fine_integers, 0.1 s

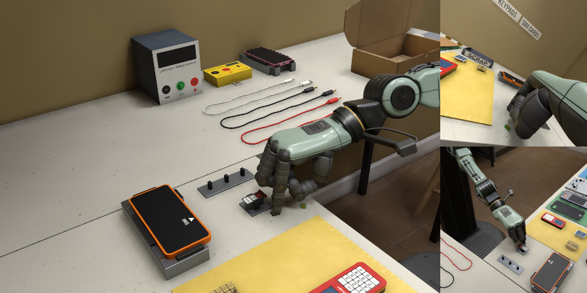R 585 -108 14, 45 -1 -89, 87 -23 44, 0, tips 27 53 96, 23 57 149, 8 53 90, -14 48 80. Camera 893 336 461, -36 -77 -52, -89 46 -6
58514,-10773,1443,22012,17280,5129,0,2715,5280,9644,2321,5705,14876,768,5278,9000,-1364,4843,7993

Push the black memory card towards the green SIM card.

57786,-11165,1435,22021,17284,5116,0,2799,5237,9623,2321,5605,14876,749,5227,9047,-1366,4843,7982
